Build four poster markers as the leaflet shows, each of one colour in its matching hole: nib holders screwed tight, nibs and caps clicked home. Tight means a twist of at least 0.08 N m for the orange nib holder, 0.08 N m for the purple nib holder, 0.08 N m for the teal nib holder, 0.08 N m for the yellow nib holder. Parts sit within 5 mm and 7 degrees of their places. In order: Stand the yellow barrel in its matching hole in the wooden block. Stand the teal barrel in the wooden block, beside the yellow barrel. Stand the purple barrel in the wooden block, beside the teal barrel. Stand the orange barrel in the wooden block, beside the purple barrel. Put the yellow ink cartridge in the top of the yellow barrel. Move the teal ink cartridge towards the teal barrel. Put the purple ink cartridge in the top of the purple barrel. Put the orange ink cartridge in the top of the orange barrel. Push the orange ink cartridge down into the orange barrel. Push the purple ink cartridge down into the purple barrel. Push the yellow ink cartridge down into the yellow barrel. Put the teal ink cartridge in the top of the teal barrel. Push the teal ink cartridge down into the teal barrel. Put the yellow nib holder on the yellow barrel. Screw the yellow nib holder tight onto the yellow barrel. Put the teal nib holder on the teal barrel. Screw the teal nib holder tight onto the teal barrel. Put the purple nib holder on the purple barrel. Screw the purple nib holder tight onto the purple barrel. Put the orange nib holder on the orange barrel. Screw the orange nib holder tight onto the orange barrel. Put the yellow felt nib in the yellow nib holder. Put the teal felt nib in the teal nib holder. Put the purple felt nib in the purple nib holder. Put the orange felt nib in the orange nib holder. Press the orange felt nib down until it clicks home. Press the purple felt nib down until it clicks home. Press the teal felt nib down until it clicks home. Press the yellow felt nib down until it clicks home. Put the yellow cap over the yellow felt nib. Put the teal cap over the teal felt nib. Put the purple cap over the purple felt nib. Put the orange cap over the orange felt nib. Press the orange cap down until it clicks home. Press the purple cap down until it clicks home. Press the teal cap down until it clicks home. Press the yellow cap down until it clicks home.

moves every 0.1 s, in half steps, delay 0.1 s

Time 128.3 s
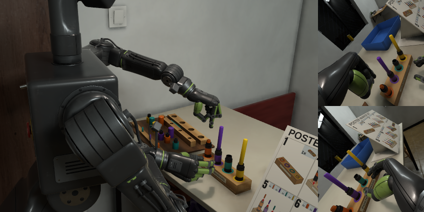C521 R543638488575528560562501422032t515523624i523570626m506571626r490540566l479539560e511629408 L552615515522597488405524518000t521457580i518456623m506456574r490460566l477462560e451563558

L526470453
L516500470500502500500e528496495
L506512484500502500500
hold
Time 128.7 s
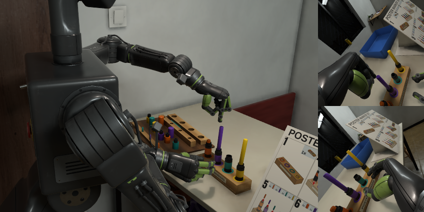C521 R543638488575528560562501422032t515523624i523570626m506571626r490540566l479539560e511629408 L557611507521597487405524521000t521457580i518456623m506456574r490460566l477462560e458562557

hold
hold
L498498497
L497500495
L494506495502500499500
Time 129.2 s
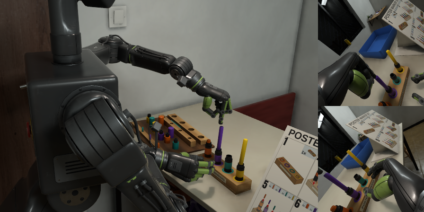C521 R543638488575528560562501422032t515523624i523570626m506571626r490540566l479539560e511629408 L557612507522597487405524521000t521457580i518456623m506456574r490460566l477462560e458562557

L494518499
L497530502
L498532504
L498544504
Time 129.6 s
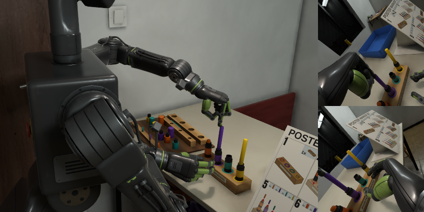C521 R543638488575528560562501422032t515523624i523570626m506571626r490540566l479539560e511629408 L556615507523596487406526522000t521457580i518455623m506456574r490460566l477462560e457564557

L499546503
L498550501
L497552502i499498501
L497554502
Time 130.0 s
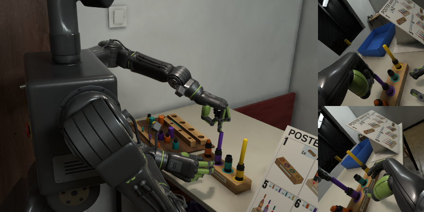C521 R543638488575528560562501422032t515523624i523570626m506571626r490540566l479539560e511629408 L556621507524596487406526522000t521457580i518455623m506456574r490460566l477462560e458568557

L497554499i499495502
L497554499i499495502
L498554501i499494502
L498554501
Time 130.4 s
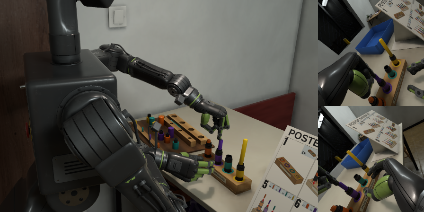C521 R543638488575528560562501422032t515523624i523570626m506571626r490540566l479539560e511629408 L556628507524596487406526522000t521456580i517452624m506456574r490460566l477462560e458571556

L497554499
L497550499
L498538501
L497536502
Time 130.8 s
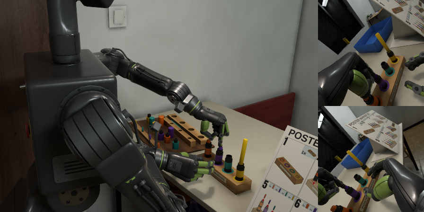C521 R542638488575528560562501422032t515523624i523570626m506571625r490540566l479539560e511629408 L556633507525596486406528522000t521456580i517449626m506456574r490460566l477462560e458574556

L497520502i500502499
L497500502501500509500e504480502
L499466498502504506500i500502499
L505432489501510502500
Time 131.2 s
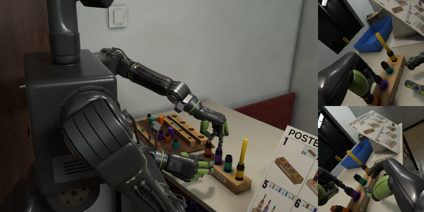C521 R543638488575528560562501422032t515523624i523570626m506571626r490540566l479539560e511629408 L556632508522597487406525522000t521456580i517450625m506456574r490460566l477462560e459571556

L510408476500514500500i500502500
L517408464501514502500i500502500
L524422454501514502500i500503499
L529446451500512500500
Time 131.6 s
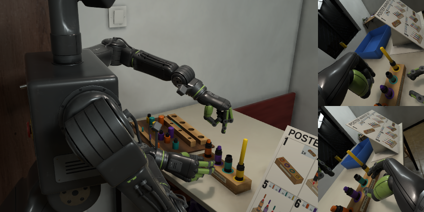C521 R543638488575528560562501422032t515523624i523570626m506571626r490540566l479539560e511629408 L559614503520597485408524531000t521456580i517451625m506456574r490460566l477462560e464561555

L523478463500508500500i500501500
L513504477500506500500e519494492
Re501500502 L502510489e509498496
hold
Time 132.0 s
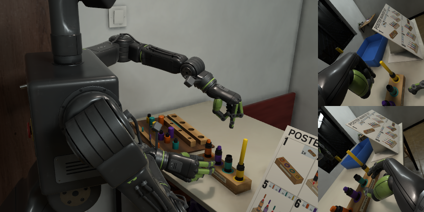C521 R543639488575528560562501422032t515523624i523570626m506571626r490540566l479539560e511630408 L563611496519597484410524537000t521456580i517453624m506456574r490460566l477462560e469560553

hold
hold
L501498497
hold
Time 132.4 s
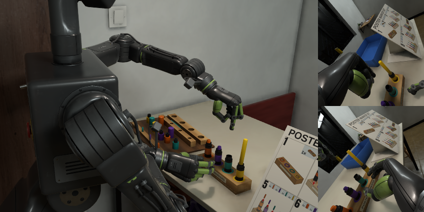C521 R543638488575528560562501422032t515523624i523570626m506571626r490540566l479539560e511629408 L563611496519597484410524537000t521456580i517452624m506456574r490460566l477462560e469560553

L501496497
hold
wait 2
L509492482500502500500
L521484467500506500500
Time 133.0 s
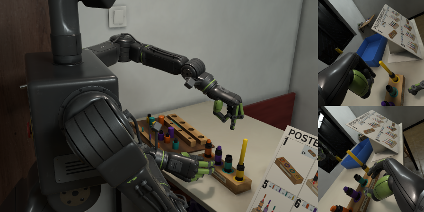C521 R543638488575528560562501422032t515523624i523570626m506571626r490540566l479539560e511629408 L564611495519597483410524537000t521456580i517452624m506456574r490460566l477462560e470560553

L531484453500508500500
L535490445500510500500
L527504455502508499500
L515516475502504499500
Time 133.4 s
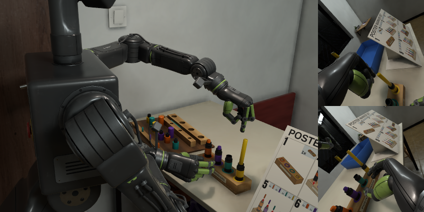C521 R543638488575528560562501422032t515523624i523570626m506571626r490540566l479539560e511629408 L571609485518597483413524543000t521456580i517452624m506456574r490460566l477462560e480560548

L503514491499502498500
hold
L499498498500500500500
hold
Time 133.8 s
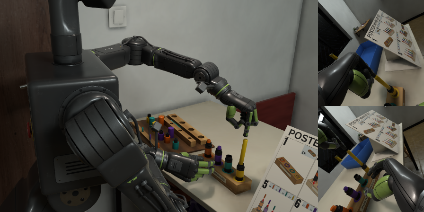C521 R543638488575528560562501422032t515523624i523570626m506571626r490540566l479539560e511629408 L572611484518597482413524544000t521456580i517452624m506456574r490460566l477462560e481561547

hold
L493498497
L488498496
L489500498
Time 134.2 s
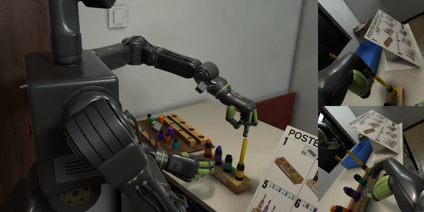C521 R543638488575528560562501422032t515523624i523570626m506571626r490540566l479539560e511629408 L571611484518597482413524544000t521456580i517452624m506456574r490460566l477462560e480561547

L495504496
L499518496
L501530494
L501536497e503514498
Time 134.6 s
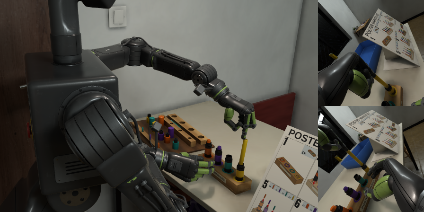C521 R543638488575528560562501422032t515523624i523570626m506571626r490540566l479539560e511629408 L571613484519596482414525543000t521456580i517451625m506456574r490460566l477462560e480563547

L497548499e505516497
L497554499e507518495
L493564500i501506499
L489572502
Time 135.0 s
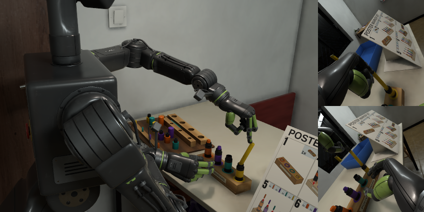C521 R542638488575528560562501422032t515523624i523570626m506571626r490540566l479539560e511630408 L572616483523595480415529543000t521456580i515436628m506456574r490460566l477462560e481564547

L489582505i503516497
L488592508i503521496
L490600510i504530494
L487604509i505538493
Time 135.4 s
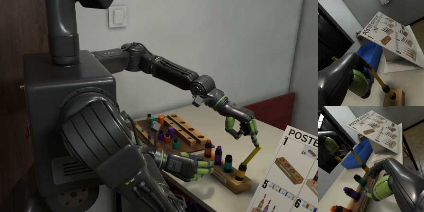C521 R542638487575527560562501422032t515523624i523570626m506571626r490540566l479539560e511630408 L573619482528594478417534543002t521456580i513421628m506456574r490460566l477462560e480568547

L506502501501500502500i507543491
Li507546490
L506512498i505541487
Li501522489
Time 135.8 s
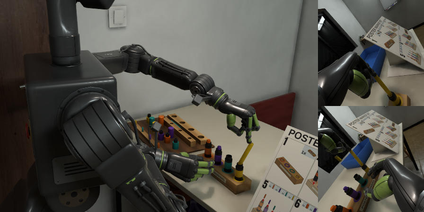C521 R543638488575528560562501422032t515523624i523570626m506571626r490540566l479539560e511630408 L575616482531592477418538543000t521456580i519454624m506456574r490460566l477462560e480568548

Li503521489
L489530502
L492530503
L494530502
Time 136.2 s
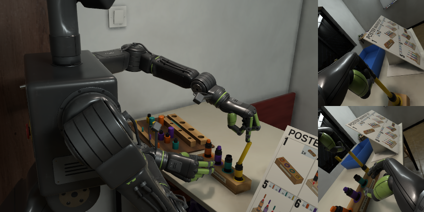C521 R543638488575528560562501422032t515523624i523570626m506571626r490540566l479539560e511630408 L574615482530593477417537543000t521456580i518459622m506456574r490460566l477462560e480567547

L494528502i503514492
L494526502i503512494
L496524501
L496522501i502508495
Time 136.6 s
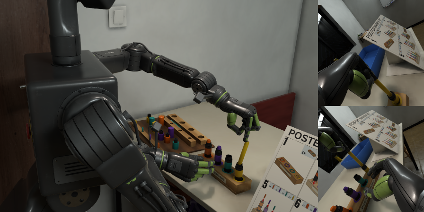C521 R543638488575528560562501422032t515523624i523570626m506571626r490540566l479539560e511630408 L574615482528593478417535543000t521457581i519460622m506456574r490460566l477462560e480567547

L497518499i502508496
L496516501i502507497
L496516501i501503498
L494514502i501505498
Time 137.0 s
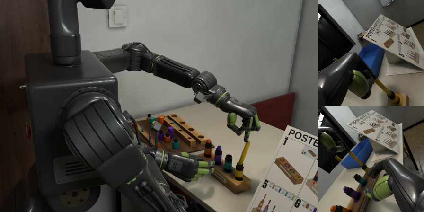C521 R543638488575528560562501422032t515523624i523570626m506571626r490540566l479539560e511630408 L574615482528594478417535543000t521458581i518459622m506456574r490460566l477462560e480567547

L488512503i501504498
L485512506i501503498
L485514506e492496506
Re500500500 L482516505i500505498
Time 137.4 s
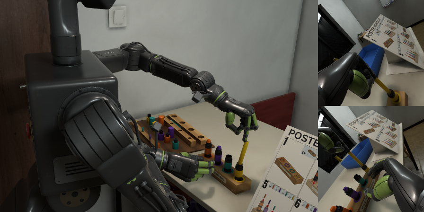C521 R543638488575528560562501422032t515523624i523570626m506571626r490540566l479539560e511630408 L572615483528593478417535543000t521456580i519459621m506456574r490460566l477462560e479566548

L482514505i499501500
L488514503
Li500502499
hold
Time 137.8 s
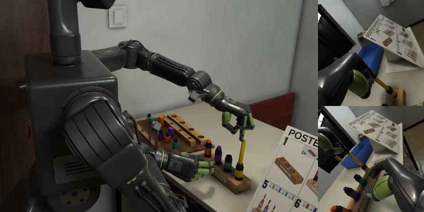C521 R543638488575528560562501422032t515523624i523570626m506571626r490540566l479539560e511630408 L570615484528594478417535543000t521456580i518457623m506456574r490460566l477462560e477565549

Li500502499
Li499500500
L497510499i499498501
L496504501
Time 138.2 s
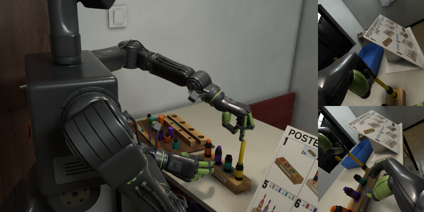C521 R543638488575528560562501422032t515523624i523570626m506571626r490540566l479539560e511630408 L570615484528594478417535543000t521456580i518455623m506456574r490460566l477462560e477565549

L496496501i499499500
L497490499i499499500
L496488498500500500500
hold
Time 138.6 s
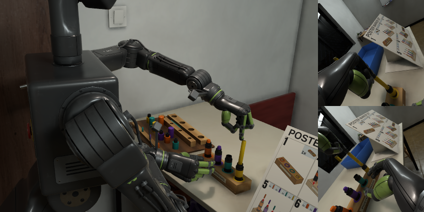C521 R543638488575528560562501422032t515523624i523570626m506571626r490540566l479539560e511630408 L569614485527594478416534543000t521456580i518455623m506456574r490460566l477462560e476564550

L498496497i500498501
hold
hold
L502492499i500498501
